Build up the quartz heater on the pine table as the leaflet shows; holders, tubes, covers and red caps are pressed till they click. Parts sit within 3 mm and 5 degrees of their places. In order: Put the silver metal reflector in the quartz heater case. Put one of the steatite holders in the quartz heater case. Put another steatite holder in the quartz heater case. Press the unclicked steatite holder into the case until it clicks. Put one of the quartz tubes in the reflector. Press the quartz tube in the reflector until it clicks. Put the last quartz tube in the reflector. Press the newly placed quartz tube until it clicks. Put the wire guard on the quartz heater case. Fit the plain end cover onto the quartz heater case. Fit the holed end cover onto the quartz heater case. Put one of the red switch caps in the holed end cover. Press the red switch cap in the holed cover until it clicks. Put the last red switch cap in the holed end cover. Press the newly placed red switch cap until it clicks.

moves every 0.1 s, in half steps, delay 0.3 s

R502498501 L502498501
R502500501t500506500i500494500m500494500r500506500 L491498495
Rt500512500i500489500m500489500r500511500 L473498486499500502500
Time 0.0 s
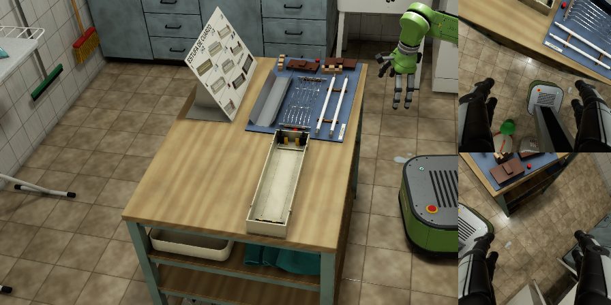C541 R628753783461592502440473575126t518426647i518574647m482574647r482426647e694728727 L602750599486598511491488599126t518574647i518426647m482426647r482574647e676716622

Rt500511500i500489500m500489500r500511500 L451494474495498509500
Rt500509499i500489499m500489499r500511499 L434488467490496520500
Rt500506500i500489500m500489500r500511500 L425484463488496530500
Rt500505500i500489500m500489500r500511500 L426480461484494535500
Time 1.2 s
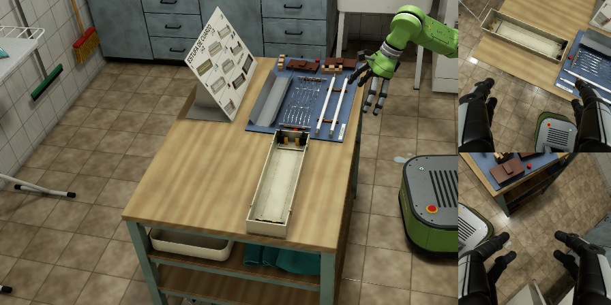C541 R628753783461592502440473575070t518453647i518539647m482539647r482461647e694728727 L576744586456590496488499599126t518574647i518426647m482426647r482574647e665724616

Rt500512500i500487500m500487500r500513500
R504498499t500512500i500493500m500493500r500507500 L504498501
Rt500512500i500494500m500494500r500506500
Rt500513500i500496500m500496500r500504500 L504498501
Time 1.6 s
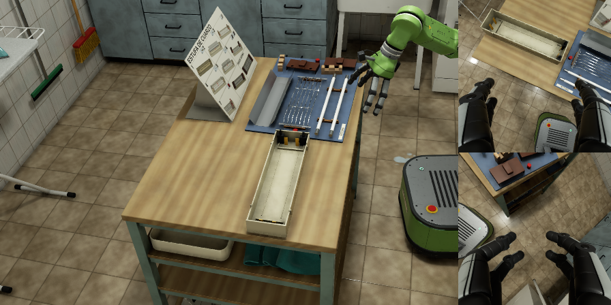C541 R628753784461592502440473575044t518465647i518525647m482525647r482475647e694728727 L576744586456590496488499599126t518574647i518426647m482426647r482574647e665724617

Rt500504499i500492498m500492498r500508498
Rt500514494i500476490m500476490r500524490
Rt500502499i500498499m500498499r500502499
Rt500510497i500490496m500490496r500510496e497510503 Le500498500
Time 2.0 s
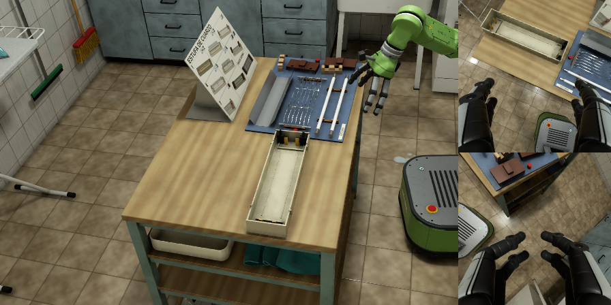C541 R628753783461592502440473575021t518480647i518517647m482517647r482483647e695728726 L577744586456590496488499599126t518574647i518426647m482426647r482574647e666724617

Rt500497503i500512505m500510504r500490504
Rm500508503r500492503
hold
Ri500505501
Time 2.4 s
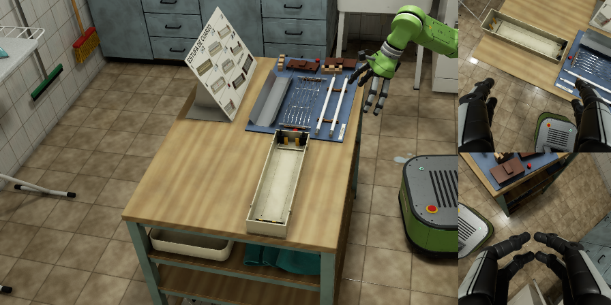C541 R628753783461592502440473575001t518488644i518506643m482507643r482493643e694729727 L577744586456590496488499599126t518574647i518426647m482426647r482574647e666724617

hold
hold
B500501500
B503505503
B508513508
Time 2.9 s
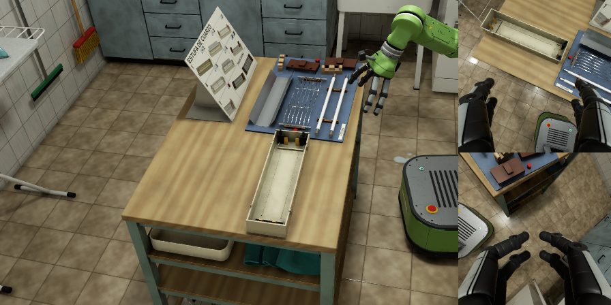C541 R628753783461592502440473575015t518484646i518516646m482515647r482484647e694729727 L577744586456590496488499599126t518574647i518426647m482426647r482574647e666724617

B514522513
B519531518
B523539522
B527546526
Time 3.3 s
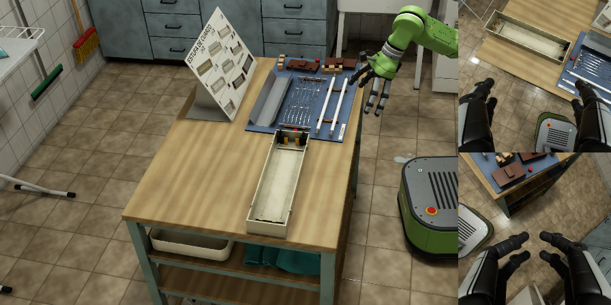C541 R624754778461592501438473574016t518484646i518516646m482516647r482484647e690729722 L576743580456590494485499599126t518574647i518426647m482426647r482574647e663724611

B530551529
B532555532
B534558534
B535559534
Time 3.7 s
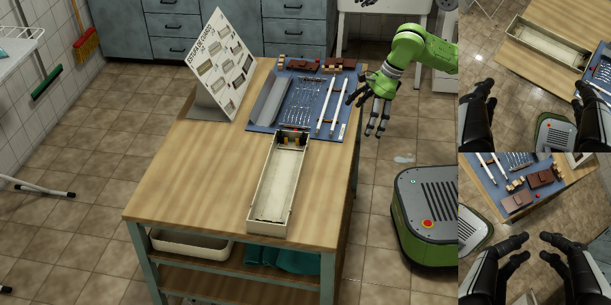C541 R605753756461592499434473570016t518484646i518516646m482516647r482484647e678729708 L571744555457590492479499598126t518574647i518426647m482426647r482574647e658724596

B535559534
B534558533
B532555532
B529550529
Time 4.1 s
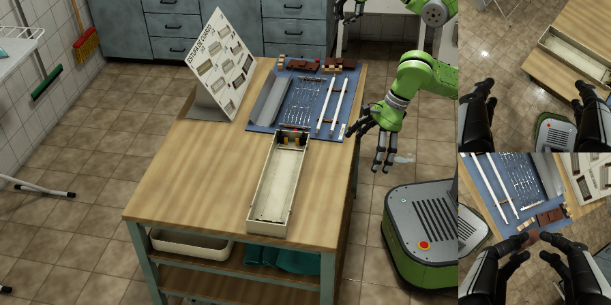C541 R579753717462592495426473562016t518484646i518516646m482516647r482484647e654729674 L566744513458590487468499595126t518574647i518426647m482426647r482574647e648724561

B526545526
B523539522
B519531518
B514521513
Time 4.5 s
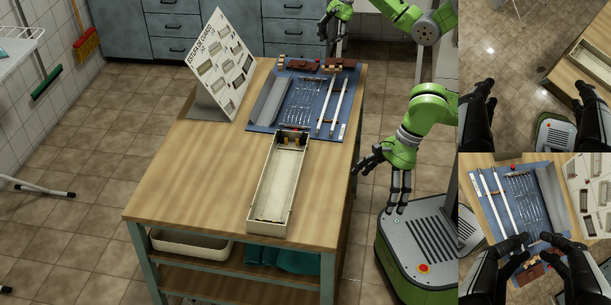C541 R563753687462592492422473556016t518484646i518516646m482516647r482484647e643729654 L567744483459590484461498592126t518574647i518426647m482426647r482574647e645724540

B508513508
hold
hold
hold
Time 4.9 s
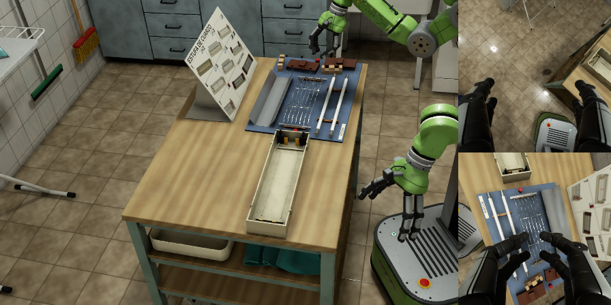C541 R554753668463592490419473552016t518484646i518516646m482516647r482484647e635729637 L568745464460590482457498590126t518574647i518426647m482426647r482574647e643724524

hold
hold
hold
hold
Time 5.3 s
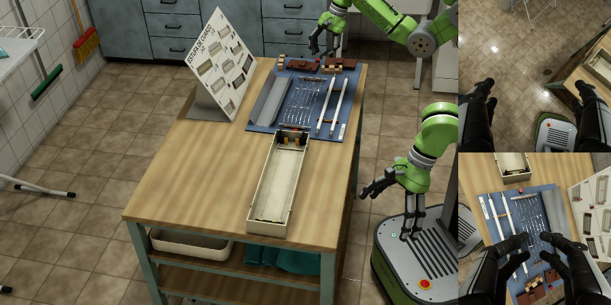C541 R554753669462592489419473552016t518484646i518516646m482516647r482484647e634729636 L569744465460590482456499590126t518574647i518426647m482426647r482574647e643724522

hold
hold
hold
R501500502
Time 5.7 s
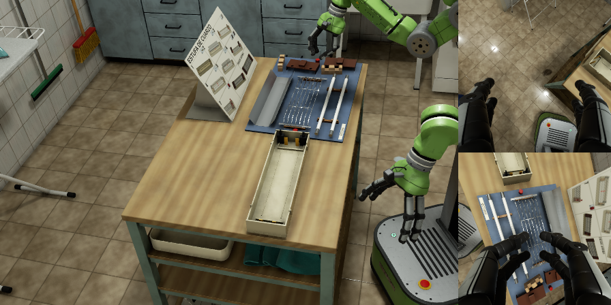C541 R554753668463592490419473552016t518484646i518516646m482516647r482484647e634729636 L568744464460590482456498590126t518574647i518426647m482426647r482574647e643724522

R493508502
R478524506503498497500
R459542513504496495500e470504519
R442560521506496493500e461502522
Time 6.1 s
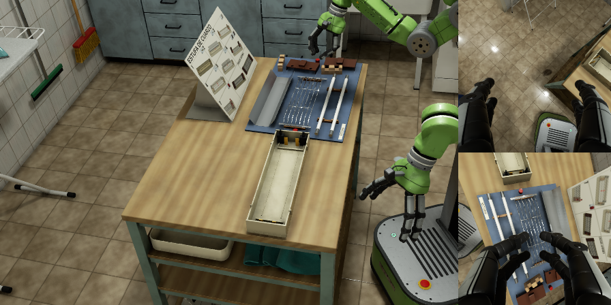C541 R554754668463592490419473552016t518484646i518516646m482516647r482484647e634729636 L568744464460590482456499590126t518574647i518426647m482426647r482574647e643724522

R430572526512494493500e452502524
R424576527517490492500e444500524
R423572524521488491500e440496521
R426564519522486494500e441494517
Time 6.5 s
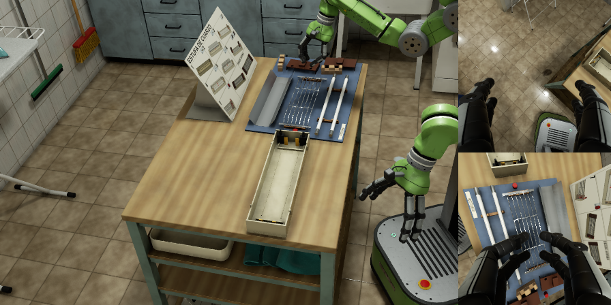C541 R542766672468595493416475548016t518484646i518516646m482516647r482484647e625730641 L568744464460590482456499590126t518574647i518426647m482426647r482574647e643724522

R438552514522484496500e449494511
R454538510518486497500e461492506
R471522507513492499500e477494502
R489508503e490498499
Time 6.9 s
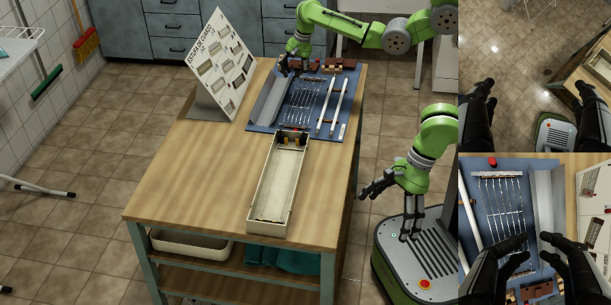C541 R527779676475597502410476537016t518484646i518516646m482516647r482484647e615729644 L568744464460590482456499590126t518574647i518426647m482426647r482574647e643724522

hold
R502498501
hold
hold
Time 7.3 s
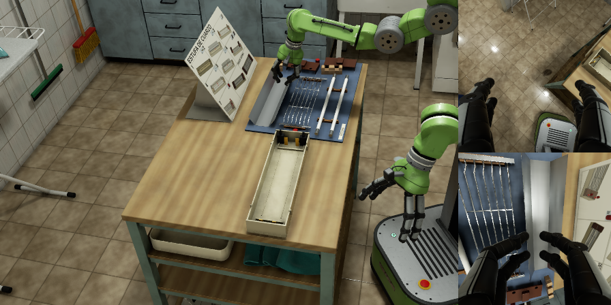C541 R522784678476597508408474530016t518484646i518516646m482516647r482484647e609728645 L568744464460590482456499590126t518574647i518426647m482426647r482574647e643724522

R502512501500498500500
R502532499
R502548499
R502556499
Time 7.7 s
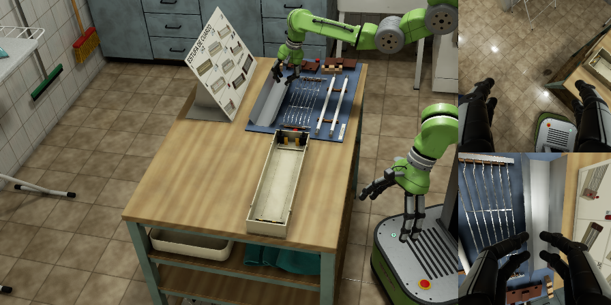C541 R522784678475597508408474530016t518484646i518516646m482516647r482484647e609728645 L568744464460590482456499590126t518574647i518426647m482426647r482574647e643724522

R502554501502500501500
R502544501t500501500i500499500m500499500r500501500
R502530499t500505500i500495500m500495500r500505500
R502520499
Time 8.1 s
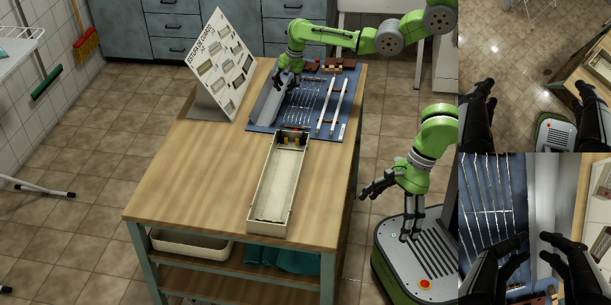C541 R522795678476597508408475529016t518484646i518516646m482516647r482484647e609730645 L568744464460590482456499590126t518574647i518426647m482426647r482574647e643724522

R502510501t500505500i500495500m500495500r500505500
R502502501t500505500i500495500m500495500r500505500
Rt500504500i500495500m500495500r500505500
R501500498t500505500i500495500m500495500r500505500
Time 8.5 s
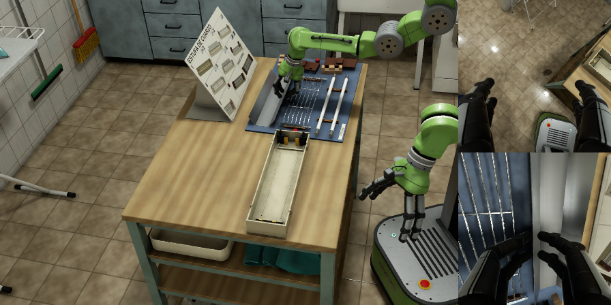C541 R522801678476597508408474529008t518488646i518512647m482512647r482488647e609732645 L568744464460590482456499590126t518574647i518426647m482426647r482574647e643724522

Rt500501500i500498499m500497499r500504499
R502500501t500514493i500480489m500479489r500521489
R502500501t500525484i500465476m500464475r500536475
Rt500531477i500458466m500457465r500543464
Rt500530478i500460468m500459466r500542465
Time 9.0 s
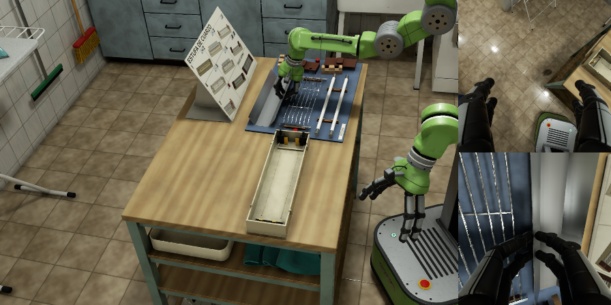C541 R522801678475597508408474529000t518492647i518508647m482508647r482492647e609732645 L568744464460590482456499590126t518574647i518426647m482426647r482574647e643724522

R504484499i500460469m500460468r500541466
R504462499t500529479
R501432498t500529480
R499410496
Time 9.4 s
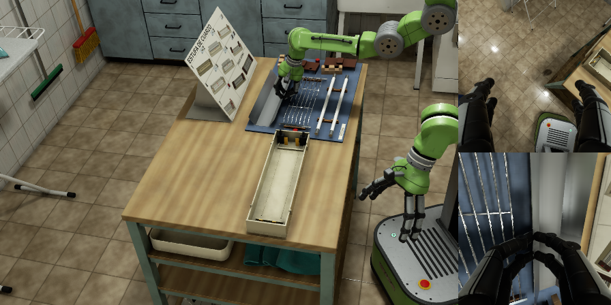C541 R522801678475596508408474529000t518495645i518506645m482506645r482494646e609732645 L568744464460590482456499590126t518574647i518426647m482426647r482574647e643724522

R499408473
R500422442i500459468m500459468r500540469
R501450415
R499478398498498499500
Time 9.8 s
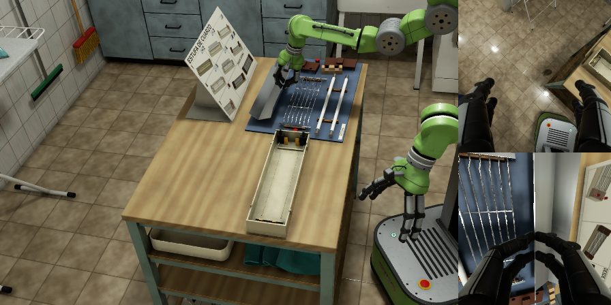C541 R522784675475596509408474529000t518496645i518506645m482506645r482495645e610728644 L568744465460590482456499590126t518574647i518426647m482426647r482574647e643724522

R499494392
R499498392
R499498392500498500500
R499500392
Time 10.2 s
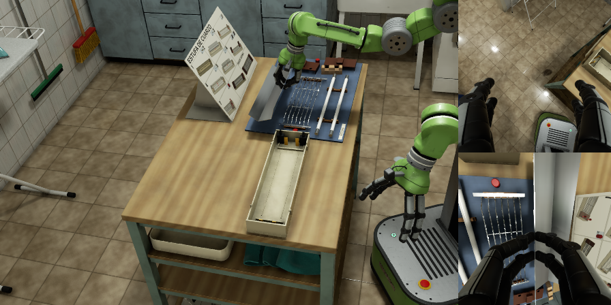C541 R522778655475597508408474529000t518496645i518506645m482506645r482495645e613727638 L568744464460590482456499590126t518574647i518426647m482426647r482574647e643724522

R499498392
R499498392498498501500
R498498394
R500498394
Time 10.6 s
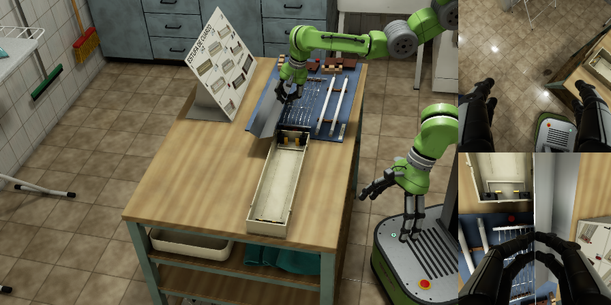C541 R521778635476597509407474528000t518496645i518506645m482506645r482495645e613726634 L568744464460590482456499590126t518574647i518426647m482426647r482574647e643724522

R501498392
R498498394498498499500
R498500394
R500498394e473492457
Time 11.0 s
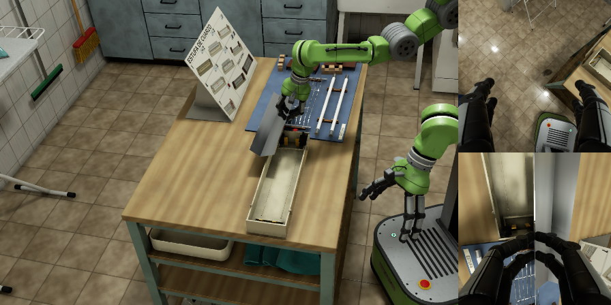C541 R521778611475596508407474527000t518496645i518506645m482506645r482495645e611725628 L568744464460590482456499590126t518574647i518426647m482426647r482574647e643724522

R500498394498498501500e471490455
R500498394e470486450
R500496396e469480448
R500498396500498500500
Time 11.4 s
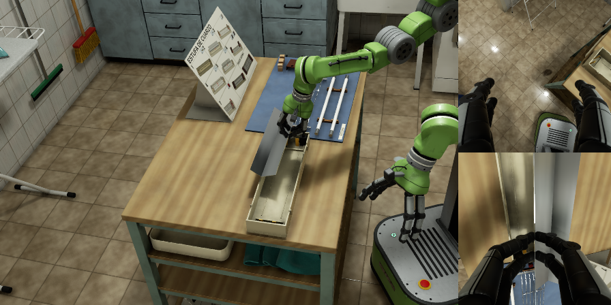C541 R520779585475597508407474526000t518496645i518506645m482506645r482495645e604722617 L568744464460590482456499590126t518574647i518426647m482426647r482574647e643724522

R501510423
R501528459498498501500
R501530488
hold
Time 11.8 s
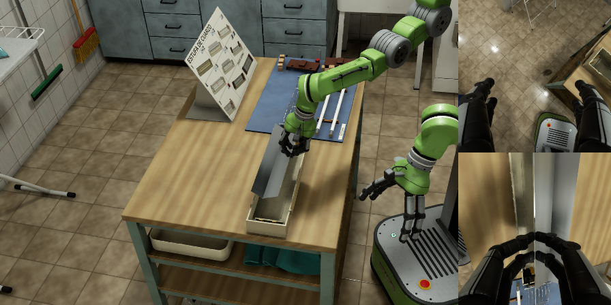C541 R520779566475597508407474525000t518496645i518506645m482506645r482495645e599718608 L568744464460590482456499590126t518574647i518426647m482426647r482574647e643725522

hold
R503498503
hold
R499514502
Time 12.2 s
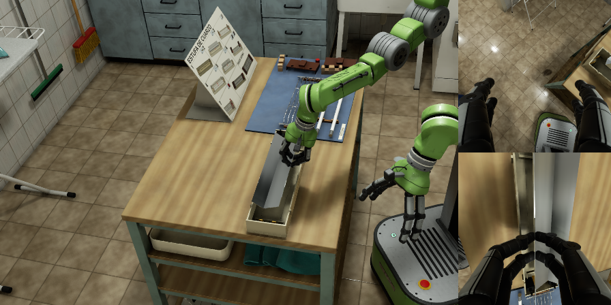C541 R520783562475597507407474525000t518496645i518506645m482506645r482495645e597718605 L568744464460590482456499590126t518574647i518426647m482426647r482574647e643725522

R498538506499498502500
R500552506
R501552504
R501542504t500527481i500459467m500459466
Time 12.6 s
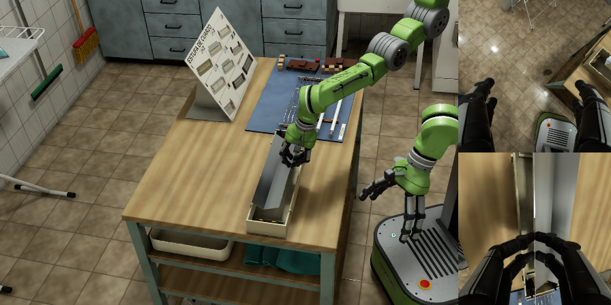C541 R520787563475597507407474525000t518496645i518506645m482506645r482495645e597720605 L568744464460590482456498590126t518574647i518426647m482426647r482574647e643725522

R501530504t500525484i500462472m500462471r500537473
R501516502t500512494i500480490m500480490r500519491
R499506502t500499500i500500501m500500501r500501500
R499504502498500499500i500501500m500501500r500499500
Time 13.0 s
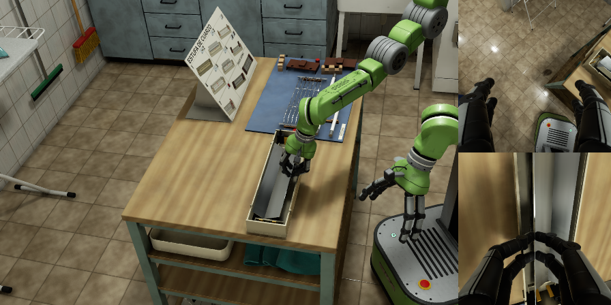C541 R520796563475597507407474524000t518496645i518506645m482506645r482495645e597722604 L568744464460590482456499590126t518574647i518426647m482426647r482574647e643725522

R499500502t500499499i500502499m500502499r500499499
R499498502t500499499i500502499m500502499r500499499
R499496502t500497500i500503500m500503500r500497500
R501492502t500491501i500509501m500509501r500490501
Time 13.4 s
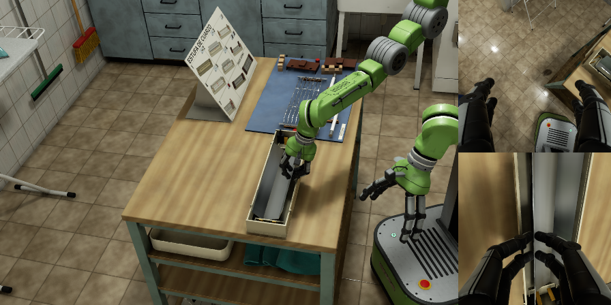C541 R519798563474596506407474525000t518493646i518508646m482508646r482493646e596722604 L569744464460590482456498590126t518574647i518426647m482426647r482574647e643725522

R501490502t500489501i500508501r500489501
R501484502t500493501r500489501
R503480503m500503500r500491501
R503484503r500496500
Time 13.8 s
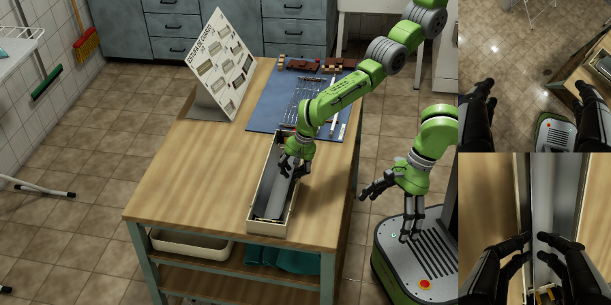C541 R519797563475597506407474525014t518485646i518515646m482515646r482486646e596722605 L568744464460590482456499590126t518574647i518426647m482426647r482574647e643725522

R501492502r500501500
Rr500504500
hold
hold
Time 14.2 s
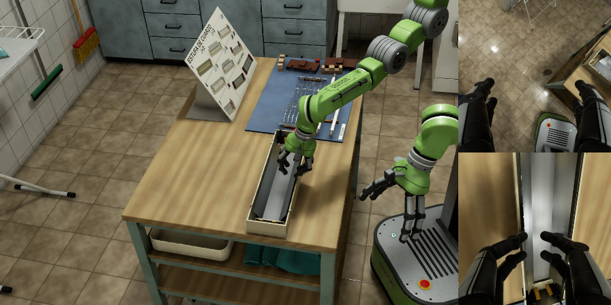C541 R519794563474597506407474525020t518482646i518517646m482518646r482478647e597721605 L568744464460590482456499590126t518574647i518426647m482426647r482574647e643725522

R503482505500498500500
R502462509t500499500i500502500m500502500r500499500
R498462539503492503500t500496500i500505500m500505500r500496500
R495478579509482505500
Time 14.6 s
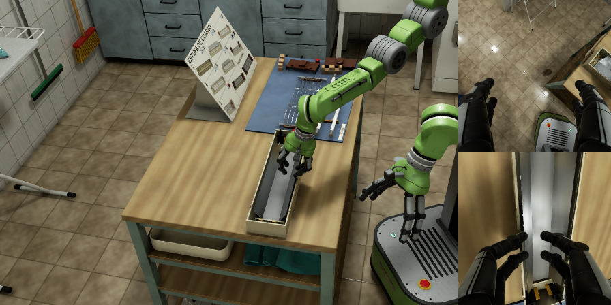C541 R519793563475597506406474524020t518482647i518517646m482518646r482482647e597721605 L568744464460590482456499590126t518574647i518426647m482426647r482574647e643725522

R491494606513474506500
R489500613513472506500
R489502615513474506500r500499500
R489500613513474506500
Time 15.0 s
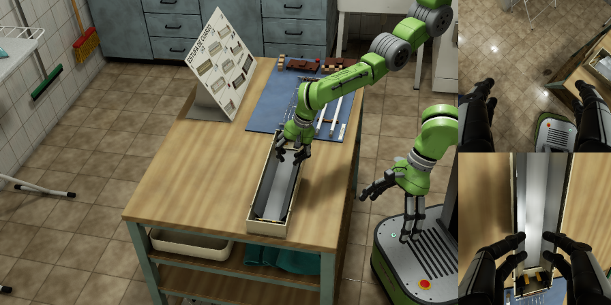C541 R518787577471595508405470511028t518478647i518522647m482522646r482478647e602724613 L568744464460590482456498590126t518574647i518426647m482426647r482574647e643725522

R492500610515474506500
R492500610515474506500
R490502609515474506500
R490502611515474506500
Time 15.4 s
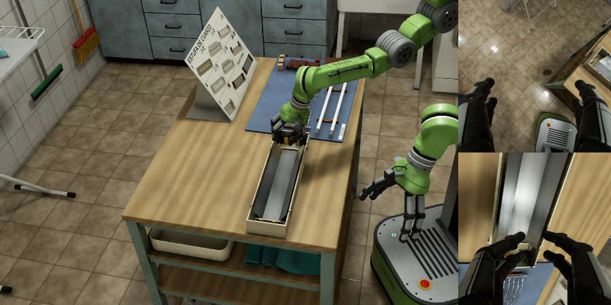C541 R515787598466594509406467492028t518478647i518522647m482523647r482478647e607727621 L568744464460590482456498590126t518574647i518426647m482426647r482574647e643725522

R490502611517476507500
R490500611517476507500
R492500610517476505500
R492500610517476505500
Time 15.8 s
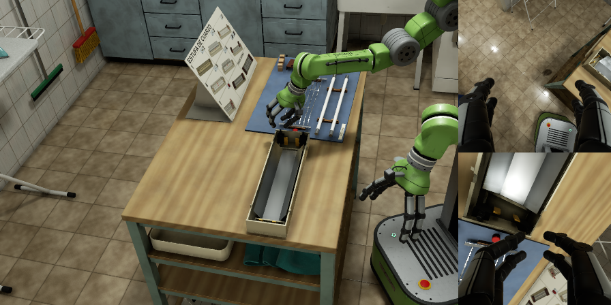C541 R512788625459590512412465468028t518478647i518522647m482523647r482477647e614731630 L568744464460590482456498590126t518574647i518426647m482426647r482574647e643725522

R494502610517474505500
R494500610519474505500
R499500610519476505500
R504500611519476505500
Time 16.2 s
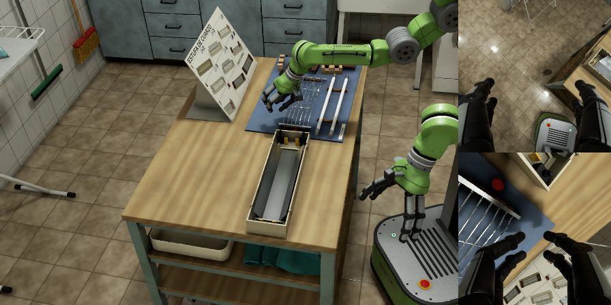C541 R510788645454588514420466451028t518478647i518522647m482523647r482477647e616733634 L568744464460590482456499590126t518574647i518426647m482426647r482574647e643725522

R511500611521476506500
R518500609521476506500
R531500604522474504500
R544500602524474505500
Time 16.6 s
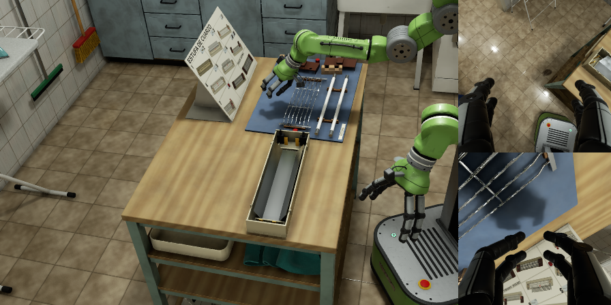C541 R510788672448583517433472431028t518478647i518522647m482523647r482477647e617735640 L568744464460590482456499590126t518574647i518426647m482426647r482574647e643725522

R557502595524476505500
R567500589522478502500
R577500580520480502500
R586502572520480502500
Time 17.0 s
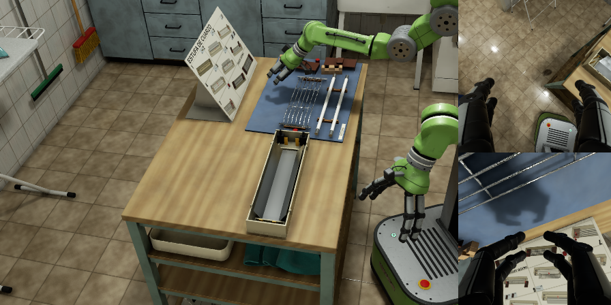C541 R517789691442579519447481417028t518478647i518522647m482523647r482477647e620736643 L568744464460590482456499590126t518574647i518426647m482426647r482574647e643725522

R594502559520482503500
R598500550518484503500
R605502542516486500500
R606502536516488500500
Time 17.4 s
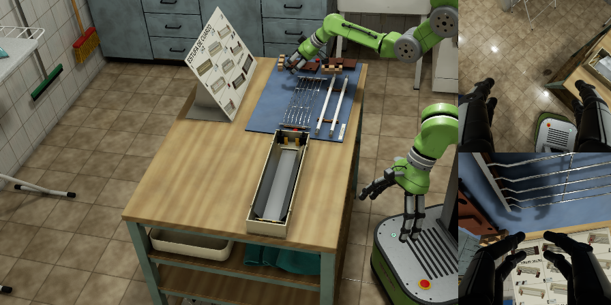C541 R533789708438575521461493408028t518478647i518522647m482523647r482477647e627738643 L568744464460590482456499590126t518574647i518426647m482426647r482574647e643725522

R606502529515488500500
R605500527514488502500
R585510522510490501500
R554524513506494500500
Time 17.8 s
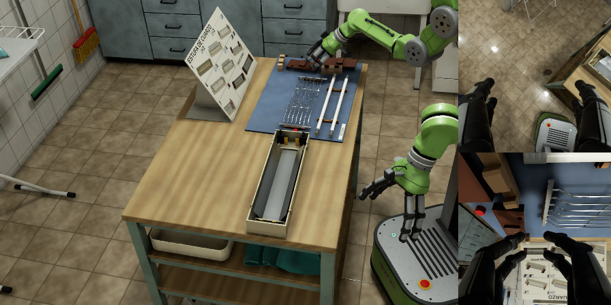C541 R555789717434572523471504404028t518478647i518522647m482523647r482477647e635740637 L568744464460590482456499590126t518574647i518426647m482426647r482574647e643725522

R525522507
R510512503
hold
hold
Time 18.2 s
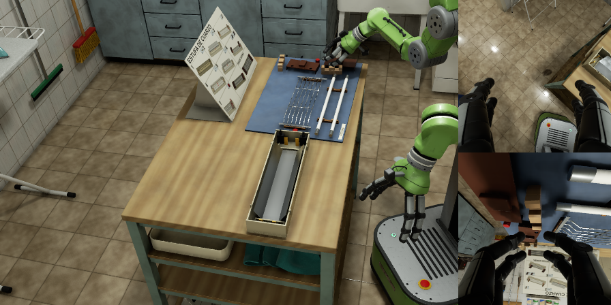C541 R570792721432570523477510403028t518478647i518522647m482523647r482477647e637741633 L568744464460590482456499590126t518574647i518426647m482426647r482574647e643725522

R501514498
R501530496501502498500t500503500i500497500m500497500r500503500
R501530498t500505500i500495500m500495500r500505500
R502520501500502500500r500505500
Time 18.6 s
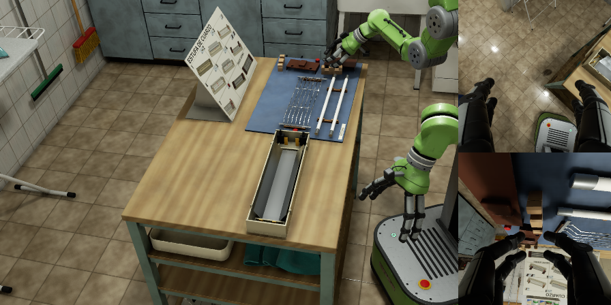C541 R571793721432570524476510403028t518478647i518522647m482523647r482477647e637741633 L568744464460590482456499590126t518574647i518426647m482426647r482574647e643725522

R502510501t500505500i500495500m500495500r500505500
Rt500505500i500495500m500495500r500505500
Rt500502500i500499500m500498500r500502500
Rt500506498i500491497m500492497r500509497
